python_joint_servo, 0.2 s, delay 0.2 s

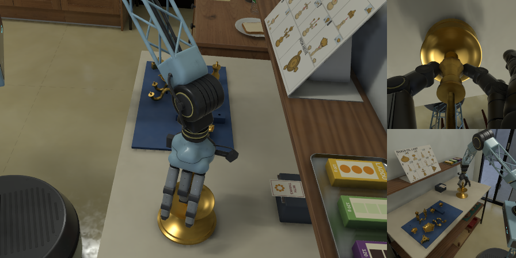R joints 30 49 -25 89 26 46 63, 581 -538 135, 1 -1 -100, -61 -79 0, 34, tips 0 -30 175, 30 95 177, 0 27 177, -30 95 177. Torso joints 564. Camera 301 -1159 906, 31 70 -65, 94 -34 8
arm.servo_j([0.518, 0.863, -0.429, 1.560, 0.461, 0.803, 1.094])
arm.gripper.move(0.034)
arm.move_thumb(0.000, -0.030, 0.175)
arm.move_index(0.030, 0.095, 0.177)
arm.move_middle(0.000, 0.027, 0.177)
arm.move_ring(-0.030, 0.095, 0.177)
torso.move(0.564)

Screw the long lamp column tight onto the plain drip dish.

arm.servo_j([0.409, 0.916, -0.607, 1.550, 0.634, 0.875, 1.752])
arm.gripper.move(0.019)
arm.move_thumb(0.000, 0.002, 0.162)
arm.move_index(0.030, 0.094, 0.177)
arm.move_middle(0.000, -0.018, 0.154)
arm.move_ring(-0.030, 0.095, 0.176)
